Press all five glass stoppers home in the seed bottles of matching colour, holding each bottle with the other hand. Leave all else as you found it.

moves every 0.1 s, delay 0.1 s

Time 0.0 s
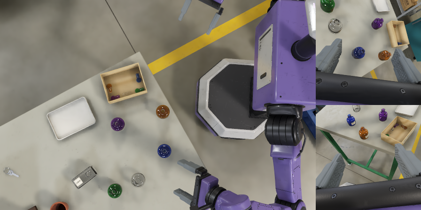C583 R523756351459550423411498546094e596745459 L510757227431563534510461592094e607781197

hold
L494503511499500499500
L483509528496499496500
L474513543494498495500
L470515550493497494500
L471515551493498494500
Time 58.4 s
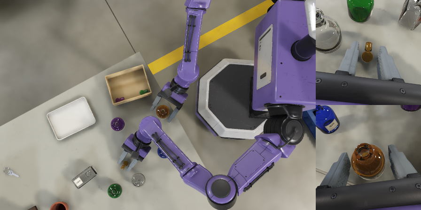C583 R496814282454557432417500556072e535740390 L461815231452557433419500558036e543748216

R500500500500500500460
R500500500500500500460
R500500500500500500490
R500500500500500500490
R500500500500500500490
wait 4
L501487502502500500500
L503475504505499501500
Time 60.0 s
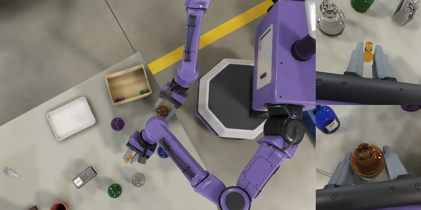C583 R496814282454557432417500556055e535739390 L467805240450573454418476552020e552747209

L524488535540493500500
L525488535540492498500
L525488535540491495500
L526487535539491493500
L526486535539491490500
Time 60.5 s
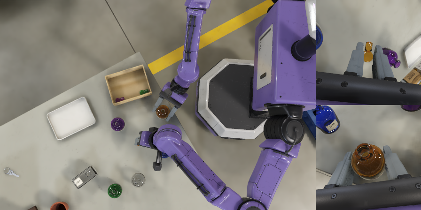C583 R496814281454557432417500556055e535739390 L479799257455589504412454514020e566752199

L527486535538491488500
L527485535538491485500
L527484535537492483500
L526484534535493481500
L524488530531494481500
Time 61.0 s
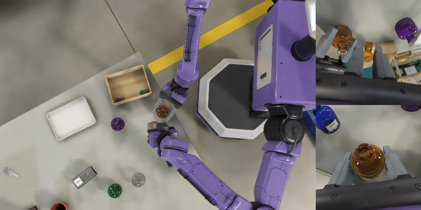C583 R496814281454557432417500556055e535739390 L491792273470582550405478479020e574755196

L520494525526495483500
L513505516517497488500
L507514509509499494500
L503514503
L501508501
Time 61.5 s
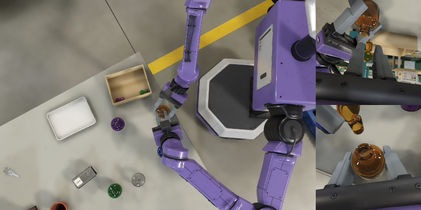C583 R496814281454557432417500556055e535739390 L497794280480571568404500472020e576757195

hold
hold
hold
L502502504501500500500
L505504507502500500500
L506506508502500500500
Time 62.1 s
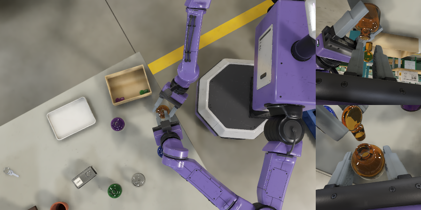C583 R496814281454557432417500556055e535739390 L497795281480570568404500472020e577757195

L505507507502500501500
L503508504
L501508502
L500509500
L500509500
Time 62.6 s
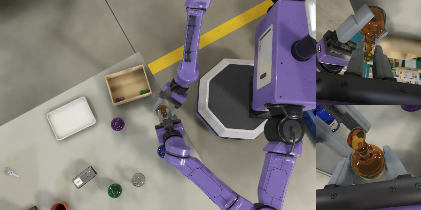C583 R496814281454557432417500556055e535739390 L499799283480569570404500472020e577757195

L500510500
L500510500
L500511500
L500511499
L500511499
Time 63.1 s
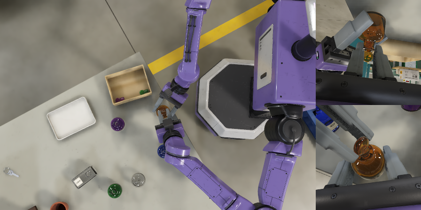C583 R496814281454557432417500556055e534740390 L499802283479568571404499473020e577758195

hold
hold
L500506499
L500501499498500498515
L500500499
L500499499498500499500
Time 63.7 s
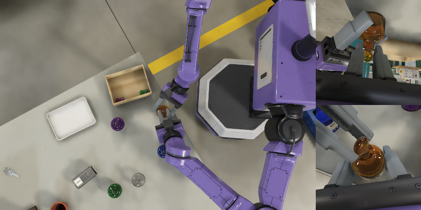C583 R496814281454557432417500556055e535739390 L499802283479567571404499472028e578758195

hold
hold
hold
hold
R500500500500500500518 L502488492
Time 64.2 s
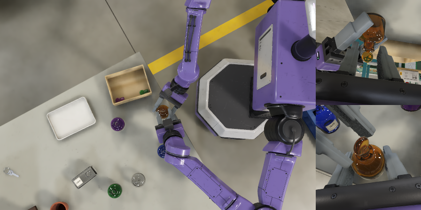C583 R496814282454557432417500556055e535739390 L499802283480569570404500472035e577758195

R500499500 L504476485499501501500
R501493502 L502471485496506505500
R502484503 L499475492493512511500
R504472506 L493481501488520516500
R505462509 L490485508485525520500
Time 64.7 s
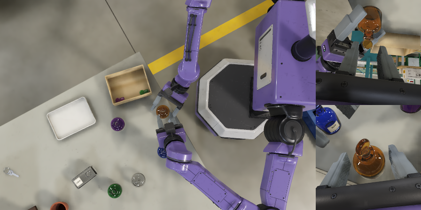C583 R497811282454557432417500556073e535737391 L500793278480570568403493479035e580757194

R509458512500499500500 L488488512484528521500
R514460515501496500481 L487490512484529521495e470493511
R526472524501489500500 L487492513484530520500
R538486534501481500475 L486495513484531519494
R546496543500476500500 L485498515484532518500
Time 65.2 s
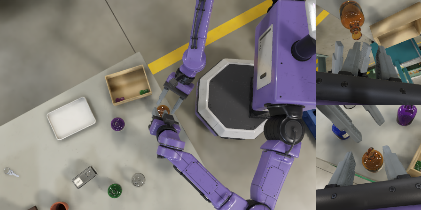C583 R502794288458558430414500552054e543721398 L494787283484580558411463527030e567753198

R547498543499476500500 L484500516485532517494
R534499530499483499500 L484501516485533516500
L485501514486533515494
L485501513486534514500
R500501499 L484502513486534513496
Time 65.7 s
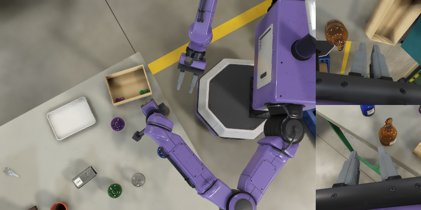C583 R519793303480557420403500525037e551717415 L487787290488590543455457578012e551747209

L484502514486535512500
L485502515487536511493
L486504514487536510500
L487507512488536509500
L488510511488536507500
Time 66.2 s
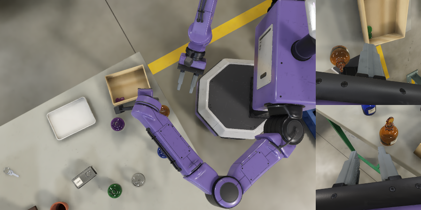C583 R519793303480557421403500525037e551716414 L479789297492596528513473595000e540741222

L489511510488537506500
L490513509488538505500
L491516508489538505500
L492519507490538503500
L492520506490538502500
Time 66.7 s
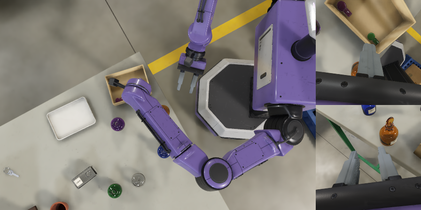C583 R519793303480557421403500525037e551716414 L475794301496599514562491578000e535738232

L492520506490538500500
L493519506490536500500
L495513504493525500500
L498506502497512500500
hold
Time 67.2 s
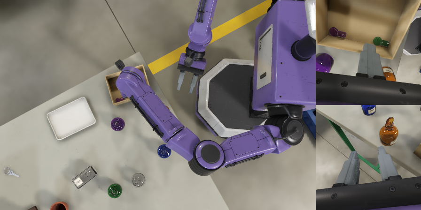C583 R519793303480557421403500525037e551716414 L471803303500600500595500531000e530738244

hold
hold
L500509501
L500519501500499500500
L500527501
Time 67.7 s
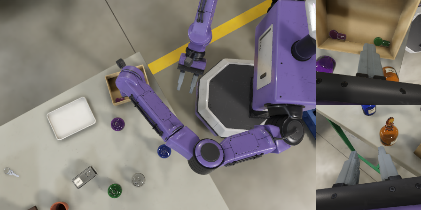C583 R519793303480557421403500525037e551716414 L471803303500600500595500531000e530739244

L500529500
L500525500
L501519500
L504511502
L506506503
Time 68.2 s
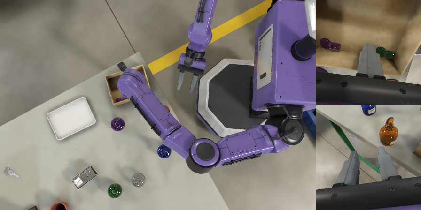C583 R519793303480557421403500525037e551716414 L472816304500600500595500531000e528744244

L507502505
L505500506
L503499509
L500499511
L500500513
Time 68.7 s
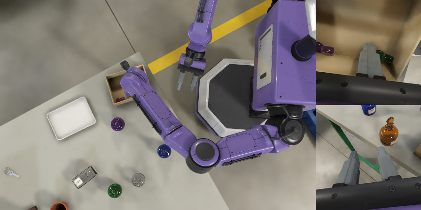C583 R519793303480557421403500525037e551716414 L474817306500600500595500531000e528745244

L500500513
L499499510
L497496507500498500500
L497493503500488500500
L498490501500477500510
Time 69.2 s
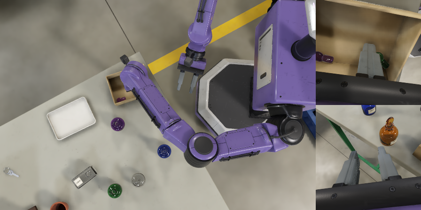C583 R519793303480557421403500525037e551716414 L473816311500600500595500532000e527745249

L500491500500468500508
L502492500500464501515
L504495500500463501500e501503494
L506497500500462500511
L507499499500462500500
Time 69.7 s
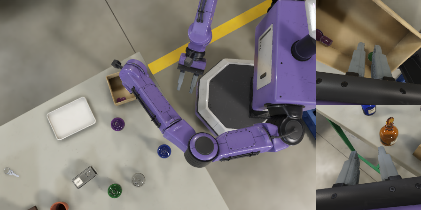C583 R519793303480557421403500525037e551716414 L473812311500600500570500572017e527744248

L506499499500464500500
L504499500500476500500
L502499500
L501500500
hold
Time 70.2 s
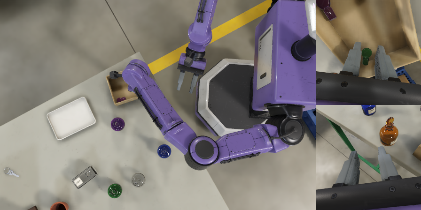C583 R519793303480557421403500525037e552716414 L475812311500600500531500595028e527745246

L500500500500500500500
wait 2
L502501499499498498500
L503502498499497495500
L504504498498496494500
L503505498499497495500
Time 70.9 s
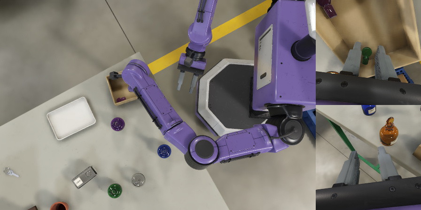C583 R519793303480557421403500525037e552716414 L476812311502600499529500596028e527745247

L503507499499498497500
L501508499
L500508499
L500508500
L500506500
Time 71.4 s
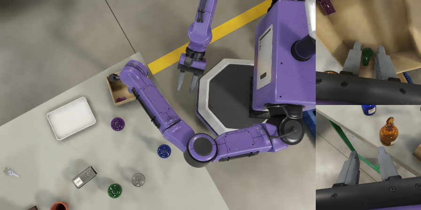C583 R519793303480557421403500525037e552716414 L477815310507600498526500597028e527747248

hold
hold
L500500500500500500488
hold
hold
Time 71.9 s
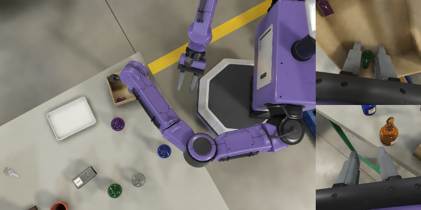C583 R519793303480557421403500525037e552716414 L477817310507600498526500597027e526747248

hold
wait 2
L500491500
L499481500
L497466499500501500500
L495458496500504500500
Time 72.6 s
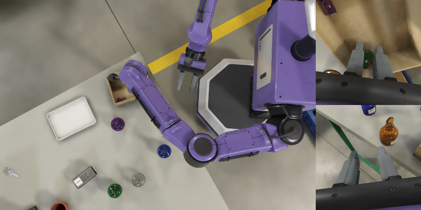C583 R519793303480557421403500525037e552716414 L476811310507600498526500597021e527744248

L495457485500515501500
L496464472501526501500
L496475460501535501500
L496484454500539500500
L496492450500540500500
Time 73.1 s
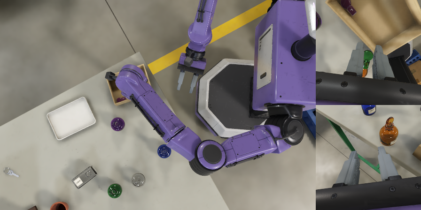C583 R519793303480557421403500525037e552716414 L474796297504600497562500578021e532736240

L496497449500540500500
L496501449500540500500
L496504450499540500500
L496511454499540500500
L497521459498540500500
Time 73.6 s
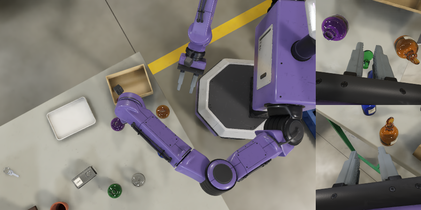C583 R519793303480557421403500525037e552716414 L473796276502600495595500532021e538735229

L497530465498538500500
L497536471499535500500
L498539480499525500500
L499538489499515500500
L500529496
